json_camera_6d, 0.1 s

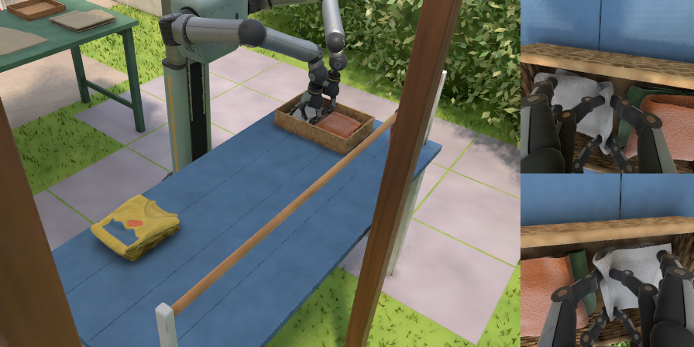R 206 -229 2078, -9 68 73, -79 -49 36, 5, tips 0 -13 145, 23 78 145, 0 9 145, -23 87 141. L 270 -279 2149, -21 77 60, 78 50 -37, 3, tips 0 11 144, 23 -78 145, 0 -9 145, -23 -78 145. Base. Camera 1908, 3 -79 -61
{"right": {"position": [0.206, -0.229, 2.078], "rotation": [-0.607, 0.545, -0.578, -0.790, -0.492, 0.365], "gripper": 0.005, "thumb": [0.000, -0.013, 0.145], "index": [0.023, 0.078, 0.145], "middle": [0.000, 0.009, 0.145], "ring": [-0.023, 0.087, 0.141]}, "left": {"position": [0.270, -0.279, 2.149], "rotation": [0.584, -0.394, 0.710, 0.784, 0.502, -0.366], "gripper": 0.003, "thumb": [0.000, 0.011, 0.144], "index": [0.023, -0.078, 0.145], "middle": [0.000, -0.009, 0.145], "ring": [-0.023, -0.078, 0.145]}, "base": [0.000, 0.000, 0.000]}

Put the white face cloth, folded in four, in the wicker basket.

{"right": {"position": [0.209, -0.225, 2.079], "rotation": [-0.606, 0.546, -0.578, -0.792, -0.483, 0.374], "gripper": 0.000, "thumb": [0.000, -0.001, 0.139], "index": [0.023, 0.078, 0.145], "middle": [0.000, -0.006, 0.138], "ring": [-0.023, 0.087, 0.141]}, "left": {"position": [0.272, -0.274, 2.149], "rotation": [0.585, -0.394, 0.709, 0.786, 0.490, -0.377], "gripper": 0.000, "thumb": [0.000, 0.000, 0.139], "index": [0.023, -0.078, 0.144], "middle": [0.000, 0.007, 0.138], "ring": [-0.023, -0.078, 0.145]}, "base": [0.000, 0.000, 0.000]}
